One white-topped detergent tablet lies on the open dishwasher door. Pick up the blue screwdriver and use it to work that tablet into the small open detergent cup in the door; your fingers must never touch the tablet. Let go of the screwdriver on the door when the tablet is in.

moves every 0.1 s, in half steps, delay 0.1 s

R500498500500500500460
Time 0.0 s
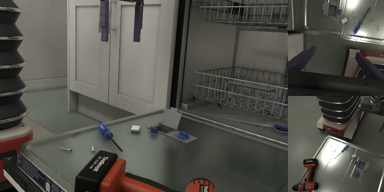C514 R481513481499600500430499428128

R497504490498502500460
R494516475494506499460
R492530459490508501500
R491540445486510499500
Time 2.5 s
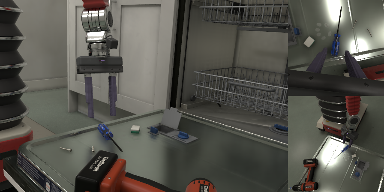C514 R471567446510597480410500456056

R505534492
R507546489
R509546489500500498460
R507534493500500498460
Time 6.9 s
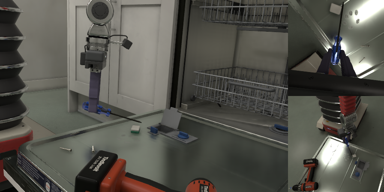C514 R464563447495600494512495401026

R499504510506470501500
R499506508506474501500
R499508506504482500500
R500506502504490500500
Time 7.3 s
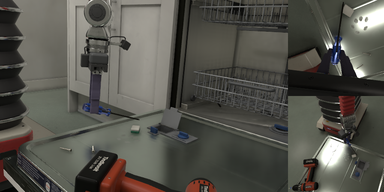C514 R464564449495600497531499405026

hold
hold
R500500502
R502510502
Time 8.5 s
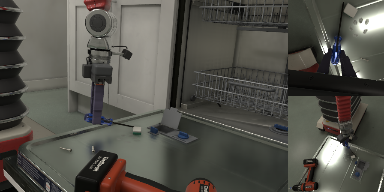C514 R467570443495600498536500407026

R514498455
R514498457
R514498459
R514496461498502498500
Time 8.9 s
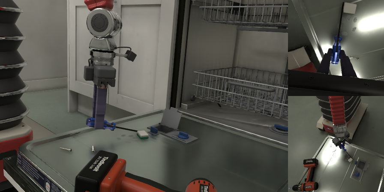C514 R470571434495600499536501407026

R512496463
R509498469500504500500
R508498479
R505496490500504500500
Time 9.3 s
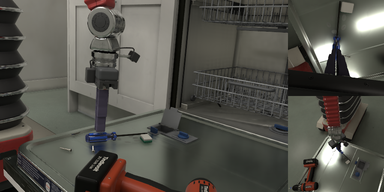C514 R472570427495600499534500406000

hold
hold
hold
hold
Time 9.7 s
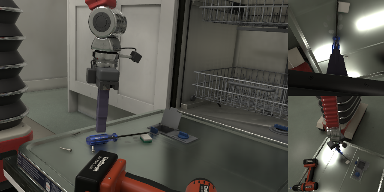C514 R473570426495600499533500405000

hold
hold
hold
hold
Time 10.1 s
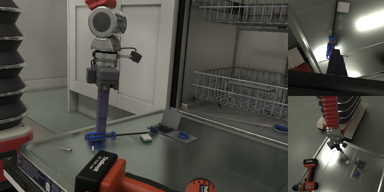C514 R473570426495600499533500405000

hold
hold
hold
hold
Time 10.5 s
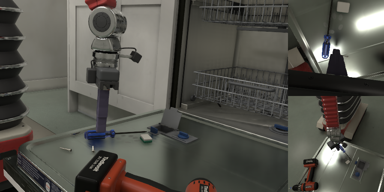C514 R473570426495600499533500405000

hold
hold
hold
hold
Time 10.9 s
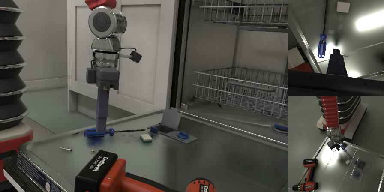C514 R473570426495600499533500405000

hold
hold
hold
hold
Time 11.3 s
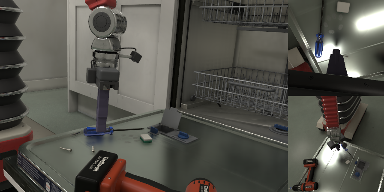C514 R473570426495600499533500405000

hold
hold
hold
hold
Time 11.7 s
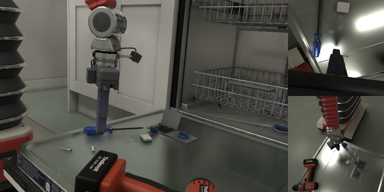C514 R473570426495600499533500405000

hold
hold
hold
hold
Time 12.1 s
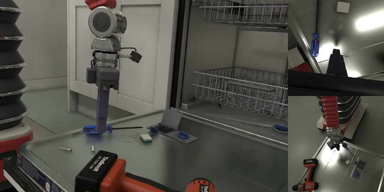C514 R473570426495600499533500405000

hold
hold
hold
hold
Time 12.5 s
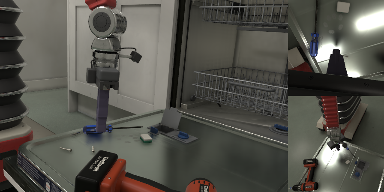C514 R473570426495600499533500405000

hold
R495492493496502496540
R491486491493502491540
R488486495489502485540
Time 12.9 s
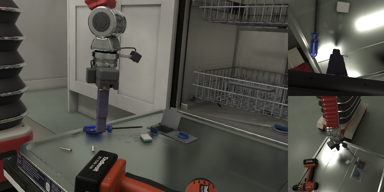C514 R472570425496600498532499405000

R487490505492502483540
R489494513497500486532
R494494516501500490500
R494496516503500492500
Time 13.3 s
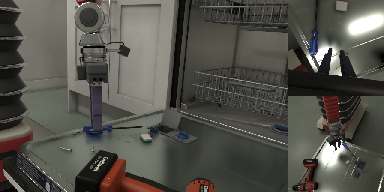C514 R470568426507599493531491405029

R496496516503500492500
R497496514503500494500
R495496512501500494500
R495494510501500494500
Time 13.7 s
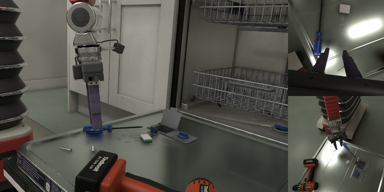C514 R469568429512599494530491405043

R495494514503500494500
R493494531509500491500
R486494557518500486500
R483496569522500484500
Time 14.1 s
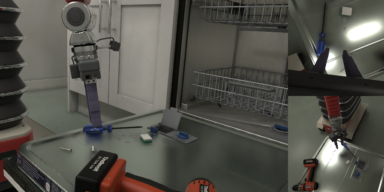C514 R469567432517599496530491405043

R482502559517500490500
R491504531509500495500
R495502514
R498500504502500498500
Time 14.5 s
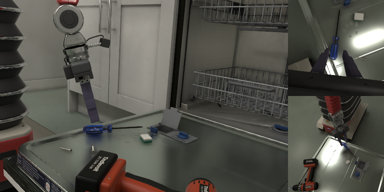C514 R466568443524597507529499404043

R500498500
hold
hold
R504508500
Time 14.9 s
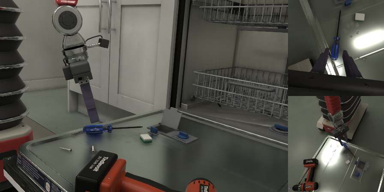C514 R466568443525597508529500404043

R510524501
R512536503500498500500
R516538504500498498460
R514532501500500498460
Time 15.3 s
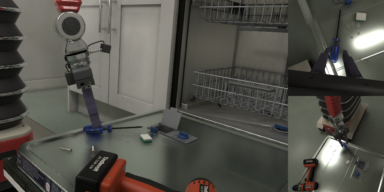C514 R467573443525597508530500404043

R508520501500500500460
R504508500
R504500500500500500466
hold
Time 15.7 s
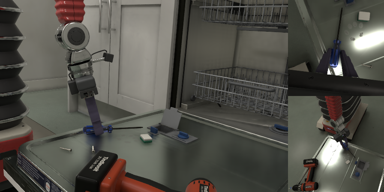C514 R469578444525596508530500405026

R500498500
hold
hold
R502478498500504500500
R504458496500510502500
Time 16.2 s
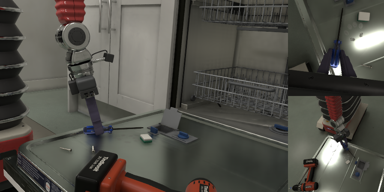C514 R469578444525596508530500405026

R508452497500520504500
R508460499499528508500
R510468499499534508500
R512476499499536508500
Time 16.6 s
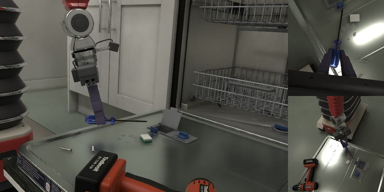C514 R472568443522597503510501401026

R510482501501536508500
R510486505501534506500
R507488509501534506500
R509490511501536506500
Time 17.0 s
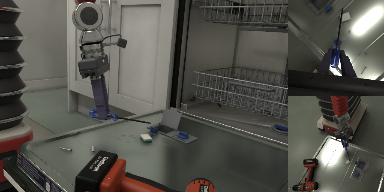C514 R473566444517598498484501401026

R509492513501536506500
R507494515501536506500
R506496521503536506500
R506496523503536506500
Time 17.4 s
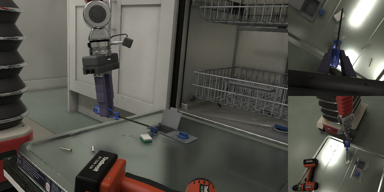C514 R475565446512599496461501408026

R505498527503536506500
R503500528503534506500
R503502528503532506500
R503504528506530505500
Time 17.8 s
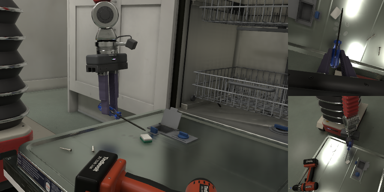C514 R476565453506600495436500423026

R504508522504524504500
R502512516504516502500
R501506510
R500500504
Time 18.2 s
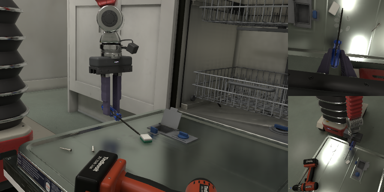C514 R477567456503600497427500432026

R500498500500500500500
hold
R500500500
R500510504
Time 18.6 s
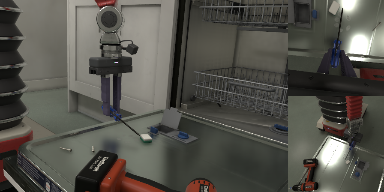C514 R477568456503600497427500432026

R501522510
R505524509
R511516507
R519508508
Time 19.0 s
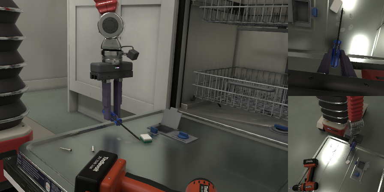C514 R478573458503600497427500432026

R527500509
R533498513
R536498518
R538496520
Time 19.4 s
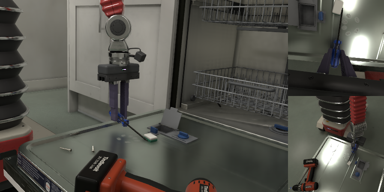C514 R484573461503600497427500432026

R534494519
R528494519500498498500
R520492518
R514492518500498500500
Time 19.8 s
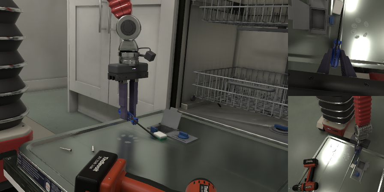C514 R490572465503600497428500431025

R511494513500498500500
R505496509500498500500
hold
hold
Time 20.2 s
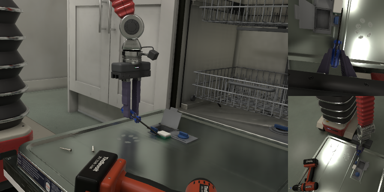C514 R492572467503600497428500431025

hold
R489498489500486500500
R480498476500472500500
R477498470500468500500
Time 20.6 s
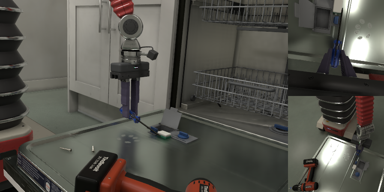C514 R489572464504600497435500424025

R481498472500470500500
R489498485500482500500
R500496496500492500500
R502490498500492502500
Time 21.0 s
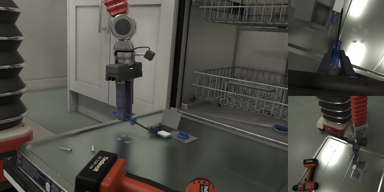C514 R487572461504600498446501416025

R499484494502486504500
R499478492504482504500
R503474492504482504500
R507476495504482504500
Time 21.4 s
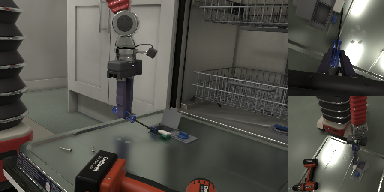C514 R487568459501600499453499412026

R508480497506480505500
R508484497506480505500
R506486497503484506500
R505488494501486508500
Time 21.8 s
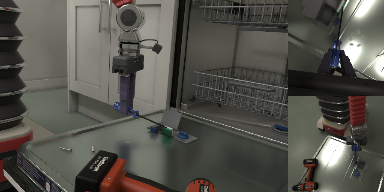C514 R488565458498600502465501406025

R505488494501486506500
R505486490501488506500
R503482488502490504500
R501484492
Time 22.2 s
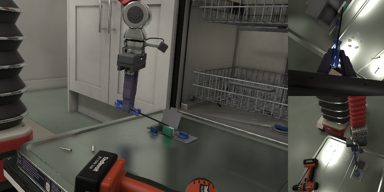C514 R489562456493600502474500403025

R500492498500498502500
hold
hold
R496494480502496504500
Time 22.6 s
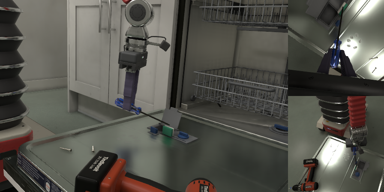C514 R490562456492600502475500403025

R494494461501492508500
R498508464503492508500
R500522480501494506500
R503520492
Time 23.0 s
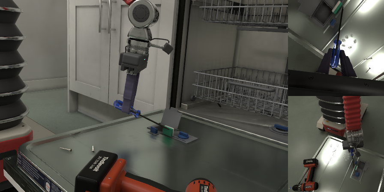C514 R489563450487599503479501402025

R506512501
R510504505500494500500
R512500505500488500500
R514496505500486498500
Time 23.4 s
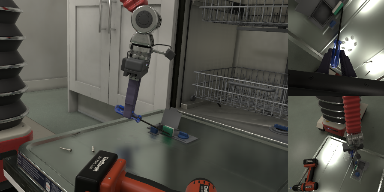C514 R491566450486599503484500401025

R514496505500486498500
R512498505498486500500
R507500507498484500500
R507498507500484500500
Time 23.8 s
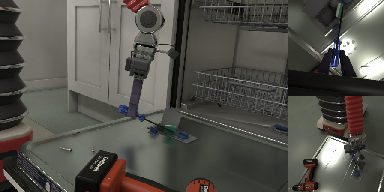C514 R493566451486599500495500400025

R508498505500484500500
R505498511500488500500
R498500516500494500500
R498498518500496500500
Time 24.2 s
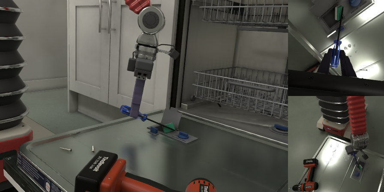C514 R494566453486599499504500400025

R498498518500496500500
hold
hold
hold
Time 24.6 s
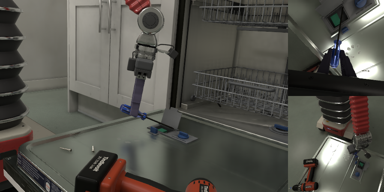C514 R494566455486599499506500400025

R500484500502500498500
R500474500507500495500
R501478492511500487500
R496494481512500479500
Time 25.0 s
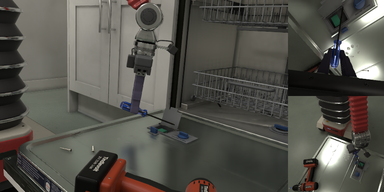C514 R494563455491600503506504400025

R496510463509504473500
R494524443503508468500
R485536426495510469500
R478542419488510475500
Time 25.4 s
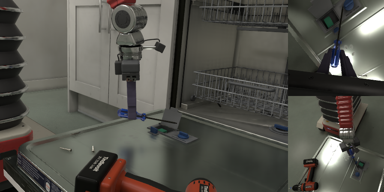C514 R493567446509599508503507400025

R478546434488506483500
R484544456491504489500
R492532481
R497516494498502498500
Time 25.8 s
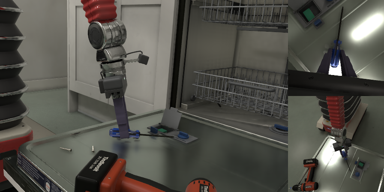C514 R489577434521598500499501400025

R502504500
hold
hold
hold
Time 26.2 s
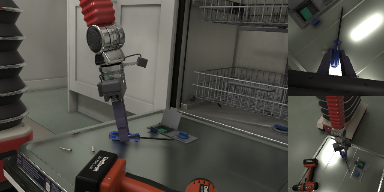C514 R489578434522598500499500400025

R498502502500500500511
hold
hold
hold
hold
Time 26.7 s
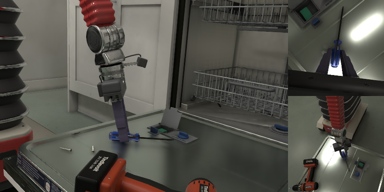C514 R489578434522598500499500400036

hold
R498486500
R494468499
R492444499500500504540
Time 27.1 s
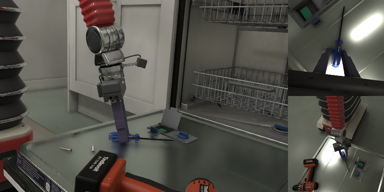C514 R489577434522598500499500400036

R492422501501500508540
R494408501501500512540
R494404501500500516540
R494416501501500514540
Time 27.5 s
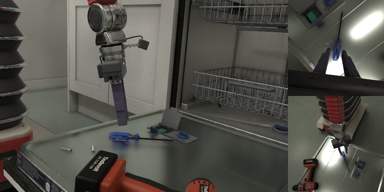C514 R488563434517599500499500400036

R496440502501500510540
R498466502501498506540
R500484500500500504540
R500494500500500502540
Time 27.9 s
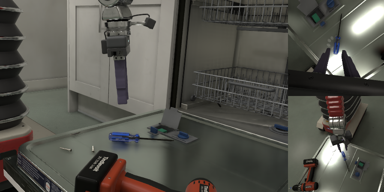C514 R487550434510599500499500400036

R500496500500500500535
hold
hold
hold
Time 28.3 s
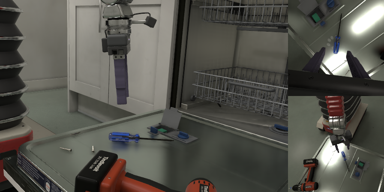C514 R487550434510600500499500400072

hold
hold
hold
hold
